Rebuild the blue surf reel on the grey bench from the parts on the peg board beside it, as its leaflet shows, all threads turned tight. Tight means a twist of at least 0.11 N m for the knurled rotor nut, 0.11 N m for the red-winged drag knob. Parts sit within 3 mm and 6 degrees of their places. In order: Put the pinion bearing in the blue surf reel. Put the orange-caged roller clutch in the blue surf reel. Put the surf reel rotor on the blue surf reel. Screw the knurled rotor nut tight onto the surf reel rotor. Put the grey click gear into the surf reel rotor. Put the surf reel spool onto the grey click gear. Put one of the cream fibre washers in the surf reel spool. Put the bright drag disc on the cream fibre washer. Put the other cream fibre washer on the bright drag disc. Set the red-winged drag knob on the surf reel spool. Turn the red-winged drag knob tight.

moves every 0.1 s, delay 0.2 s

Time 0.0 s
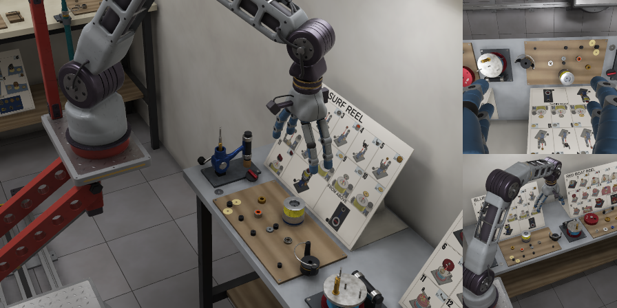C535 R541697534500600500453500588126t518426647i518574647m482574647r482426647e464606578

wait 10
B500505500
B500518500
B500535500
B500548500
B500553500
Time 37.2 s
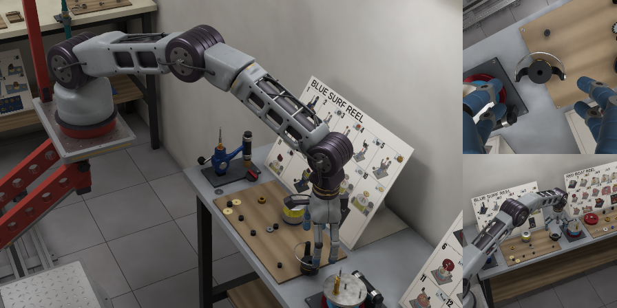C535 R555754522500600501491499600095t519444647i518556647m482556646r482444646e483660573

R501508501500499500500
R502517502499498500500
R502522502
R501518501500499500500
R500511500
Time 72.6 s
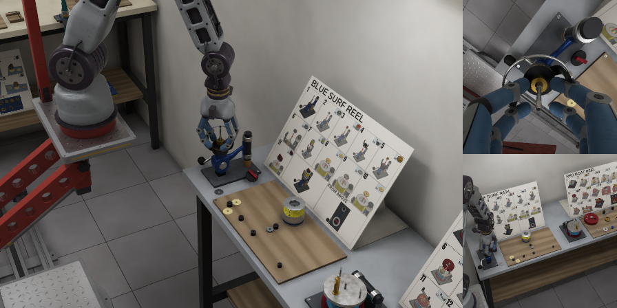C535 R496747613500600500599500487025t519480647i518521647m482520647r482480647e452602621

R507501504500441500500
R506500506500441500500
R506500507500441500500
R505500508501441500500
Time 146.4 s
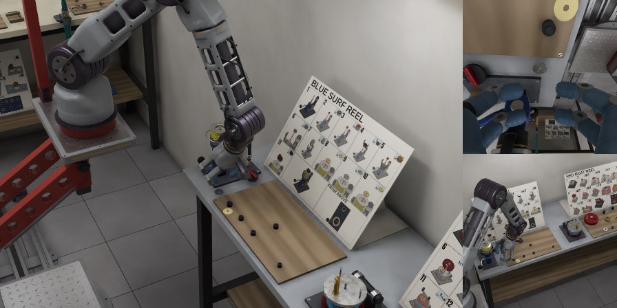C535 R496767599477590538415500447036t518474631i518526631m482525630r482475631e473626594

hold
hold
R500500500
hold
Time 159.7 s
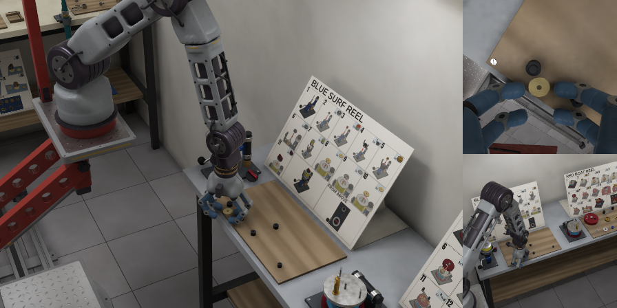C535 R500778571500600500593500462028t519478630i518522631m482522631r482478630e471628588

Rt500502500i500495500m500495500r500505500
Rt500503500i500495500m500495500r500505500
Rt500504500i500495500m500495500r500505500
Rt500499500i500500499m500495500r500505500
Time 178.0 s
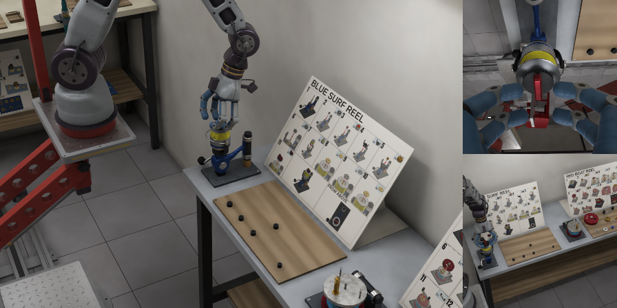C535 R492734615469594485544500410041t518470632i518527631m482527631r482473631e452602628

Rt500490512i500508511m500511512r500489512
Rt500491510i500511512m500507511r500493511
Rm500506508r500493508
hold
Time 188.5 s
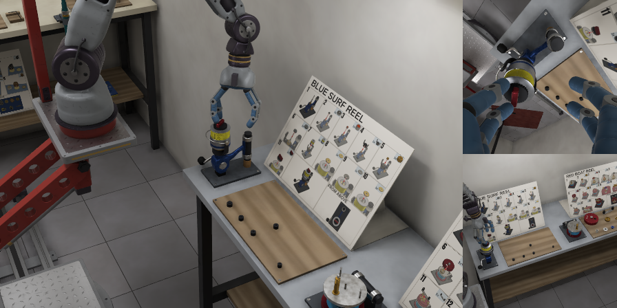C535 R505731618495597478597500477075t519454647i518546647m482545646r482454647e447599632

R500500500r500501500
hold
R498500499501500500500t500502499i500498500m500498499r500499500
R493500496504500499500t500505494i500495495m500494494r500499500
R486500492507500498500t500508490i500492491m500491490
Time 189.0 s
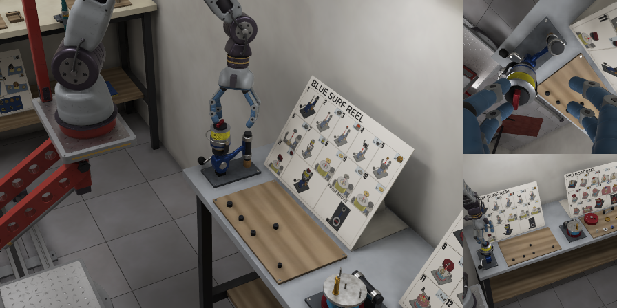C535 R505731618495598480597500477073t519456647i518545647m482545646r482454647e447599631

R483500489509500497500t500510487i500490487m500490487
R483500489510496498500t500510490i500490488m500491490
R486500489510481499500t500508494i500490492m500491494
R490500490509466500500i500490497m500490498
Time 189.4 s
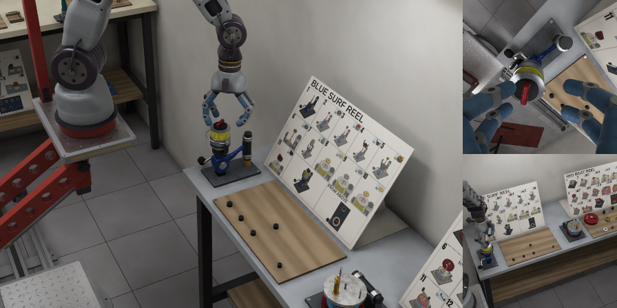C535 R499731615499600491598499478049t519468633i518533634m482532633r482454647e441596627

R497500494506456500500i500491499m500490499
R503500499503452501500t500501500i500490500m500490500
R506500503500451500500t500502500i500495500m500495500
R506500504500451500500t500503500i500495500m500495500
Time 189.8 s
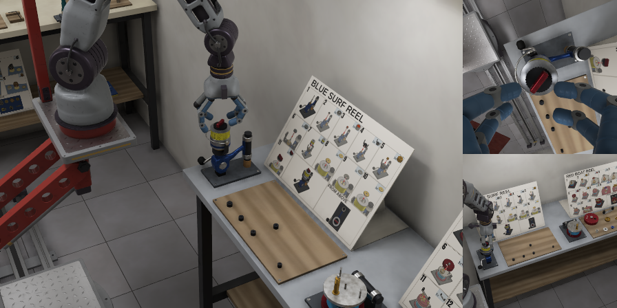C535 R498731613500600500595499533033t519472631i518521631m482521631r482454647e439596624

R505500505500451500500t500504500i500496500
R505500506500451500500t500505500i500497500
R504500507500451500500t500505500
R503500507500452500500t500507500
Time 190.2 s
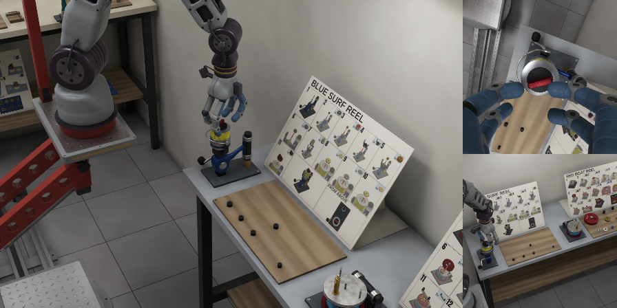C535 R500731615500600500553500585023t519477631i518516631m482516631r482454647e440596625

R501500507500452500500t500498499i500497499m500497499r500505500
R500500507500451500500t500502497i500489494m500489494r500520498
R499500508500451500500t500498500i500501500m500501500r500502500
R498500507500453500500t500502501m500503502r500500496
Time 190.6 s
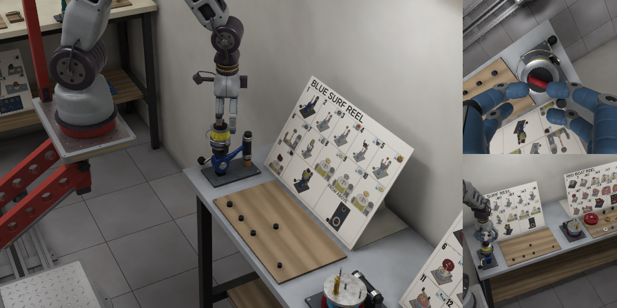C535 R501731618500600500487500599017t519479630i518512629m482512629r482460647e441596626

R497500504500469500500i500506503m500506503r500498491
R499500501500487500500t500503500r500505487
Rt500504500r500508488
Rr500509493
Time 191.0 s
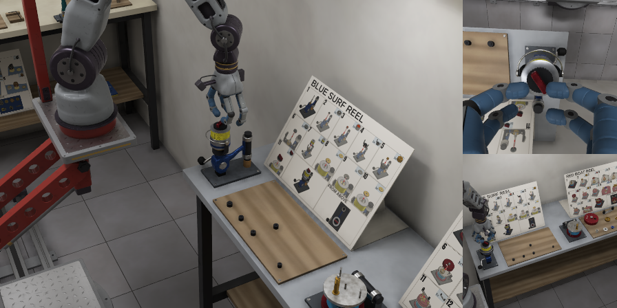C535 R500731619500600500446500584018t519481631i518515630m482515631r482464638e440596627

R500500500500500500500r500510497
Rr500510499
Rr500510499
Rt500500499i500495498m500495498r500505498
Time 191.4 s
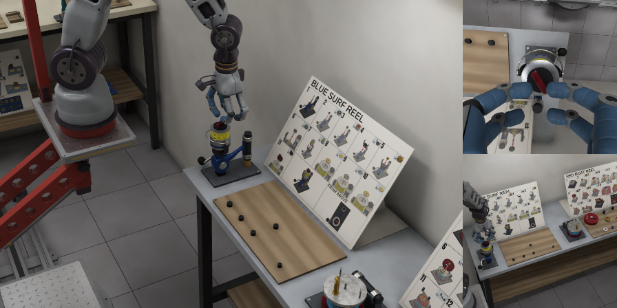C535 R500731619500600500445500584015t519485631i518515630m482516631r482476631e440596627

R500502500t500499500i500501500m500500499r500501500
R500506501i500501500m500501500r500502500
R499510501500501500500t499500500i500499500m500499500r500502500
R499512500t500505497i500492496m500492496r500509496
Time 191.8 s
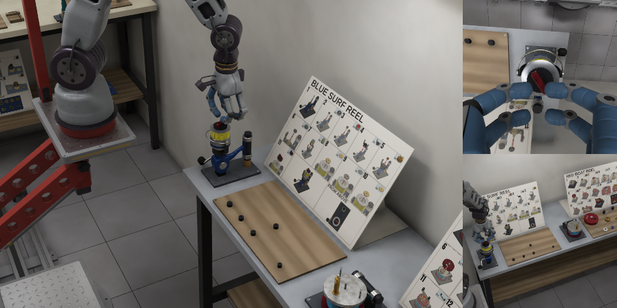C535 R500732620500600500445500584014t519484631i518515630m482514630r482481630e441597627

R500510499500506500500t500501500i500501500m500501500r500502500
R502506498500517500500t500499501r500501502
R502502496500529500500i500504502r500498502
R502500494500540500500
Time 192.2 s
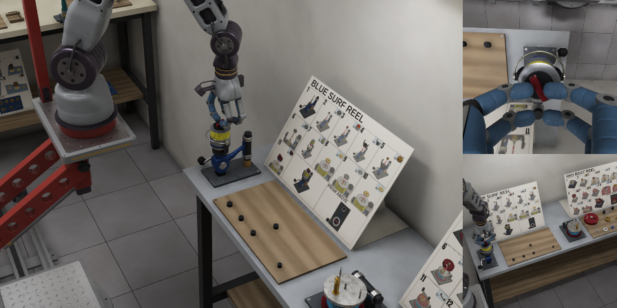C535 R500736619500600500454500589012t519485630i518514629m482513629r482485630e444598626

R501500493500546500500m500501501
R499500492500549500500
R498500493500549500500
R497500493500549500500i500499500
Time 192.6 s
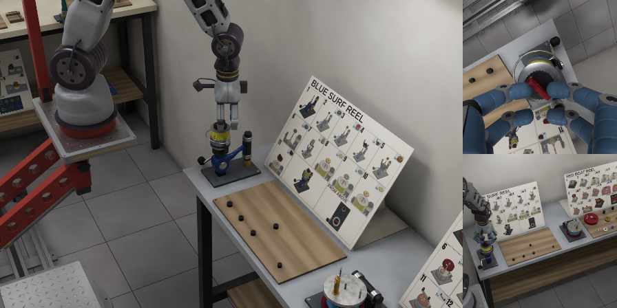C535 R501736617500600500513500599016t518484631i518516631m482516630r482484630e445598625

R496500494500549500500
R495500494500549500500
R495500496500545500500
R495500497500536500500t500502499
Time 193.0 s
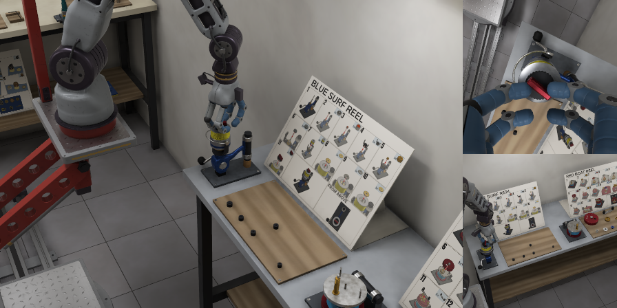C535 R499736614500600500573500569017t518483631i518516631m482516631r482484630e444598624

R496500498500527500500
R497500499500521500500i500498500
R497500499500521500500
R496500499499527500500t500503498
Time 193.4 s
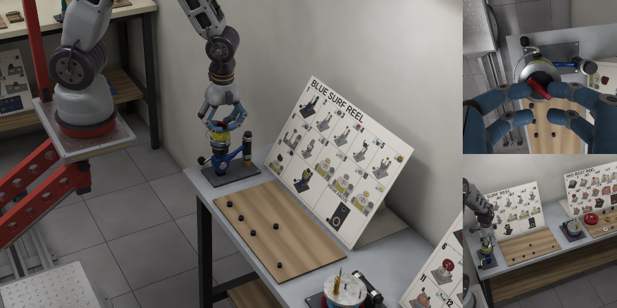C535 R497736613501600501594499533017t518483631i518517631m482516631r482484630e443597623

R495501500499532501500
R495501500500534501500i500497499
R495501500500531500500
R496500500500523500500t501504498
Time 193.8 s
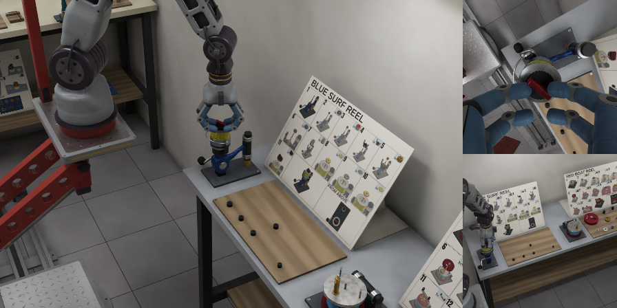C535 R496736613500600500600500493017t518483631i518517631m482516631r482484630e442597623

R498500501500514500500
R499500500500507500500i500496498
hold
Rt500504497
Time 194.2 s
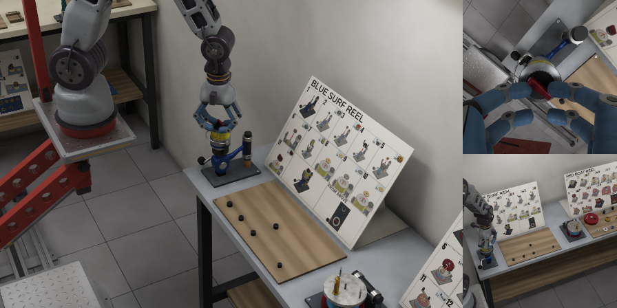C535 R495736613500600500595500470017t519484631i518517631m482516631r482484630e441597624

Ri500495498
R501500500500500500500t500503497i500497498m500502500r500499500
R502499500500492500500t500499498i500501498m500505500r500495500
R503497500500483500500t500494498i500506498m500508500r500492500
R503487500501479500500t499489499i500511499m500510500r500489500
R503476499501479500500t499486501i500514501m500511500r500489500
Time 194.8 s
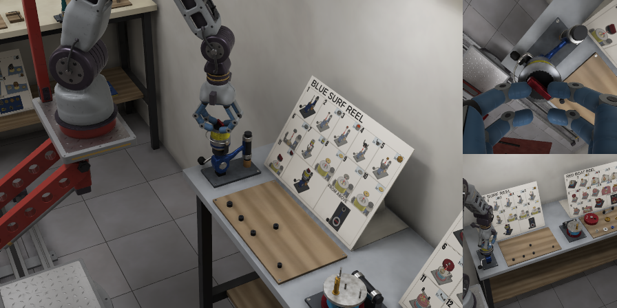C535 R495736613500600500597500477018t519483630i518517630m482519631r482482630e441597624

R500464500500484500500t500488505i500513505m500512504r500488504
R496457501500489500500t500490508i500512509m500512508r500489508
R489454502500494500500m500508507
R483457502500497501500r500496504
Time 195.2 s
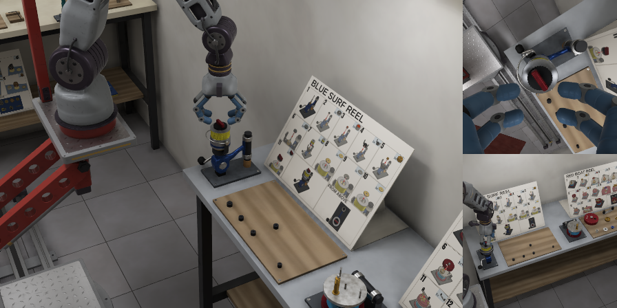C535 R496725613501600500600499503049t518467633i518532633m482532633r482468633e430593626

R482466502
R485476502500499500500
R491488501
hold
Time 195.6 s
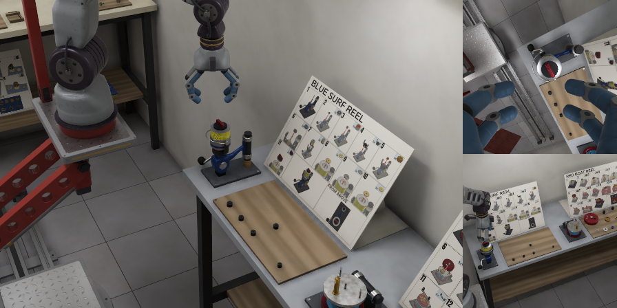C535 R489709614500600500600500507059t518463638i518538638m482538639r482462638e414590629

Rt500499501
hold
hold
hold
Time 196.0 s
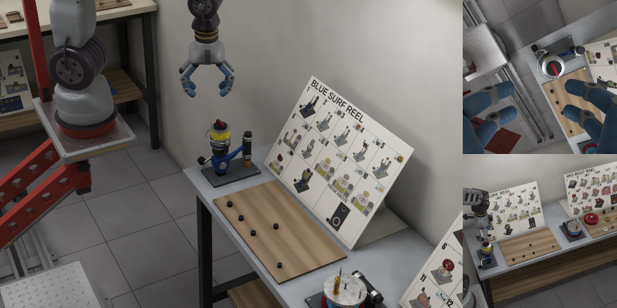C535 R488707614501600500600499507059t518463638i518538638m482538639r482462638e413589629

hold
hold
hold
hold
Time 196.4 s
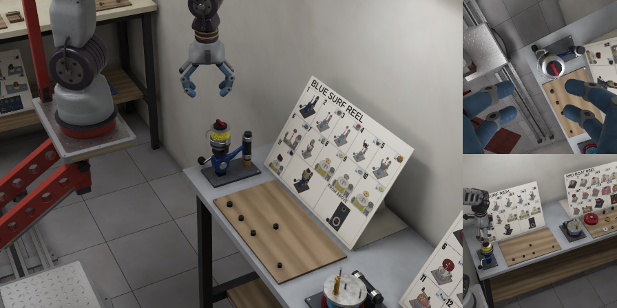C535 R488707614501600500600499507060t518462639i518538638m482538639r482462638e413589629

hold
hold
hold
hold
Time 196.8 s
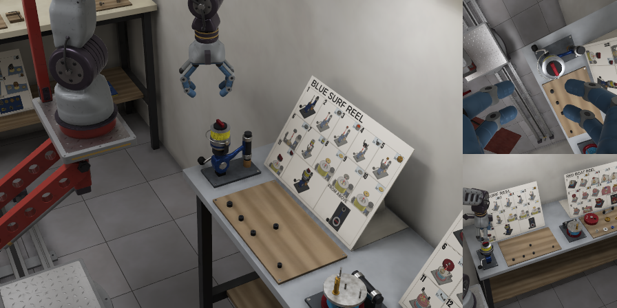C535 R488707614501600500600499507060t518462639i518538638m482538639r482462638e413589629

done
